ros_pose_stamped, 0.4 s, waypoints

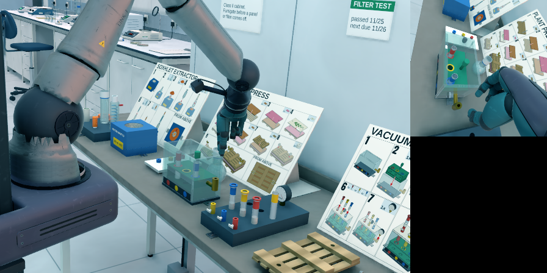R 566 5 950, -8 -1 -100, 72 69 -7, 14, tips 15 26 124, 15 67 126, 7 43 74, -10 40 66, -22 39 59. Base. Camera -375 -707 1340, 74 61 -29, 65 -76 7
pose: {position: {x: 0.5657, y: 0.0052, z: 0.9500}, orientation: {x: -0.392, y: -0.919, z: 0.023, w: 0.036}}
gripper: {position: 0.0143}
thumb: {thumb_x: 0.0154, thumb_y: 0.0260, thumb_z: 0.1241}
index: {index_x: 0.0153, index_y: 0.0672, index_z: 0.1256}
middle: {middle_x: 0.0067, middle_y: 0.0435, middle_z: 0.0738}
ring: {ring_x: -0.0098, ring_y: 0.0402, ring_z: 0.0660}
little: {little_x: -0.0215, little_y: 0.0388, little_z: 0.0595}
base: {forward: 0.0000, left: 0.0000, turn_left: 0.000}

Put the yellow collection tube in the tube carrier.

pose: {position: {x: 0.5683, y: -0.1617, z: 0.9256}, orientation: {x: -0.341, y: -0.936, z: -0.050, w: 0.070}}
thumb: {thumb_x: 0.0154, thumb_y: 0.0259, thumb_z: 0.1241}
index: {index_x: 0.0153, index_y: 0.0670, index_z: 0.1255}
middle: {middle_x: 0.0066, middle_y: 0.0436, middle_z: 0.0740}
ring: {ring_x: -0.0098, ring_y: 0.0402, ring_z: 0.0663}
little: {little_x: -0.0212, little_y: 0.0387, little_z: 0.0591}
base: {forward: 0.0000, left: 0.0001, turn_left: 0.000}
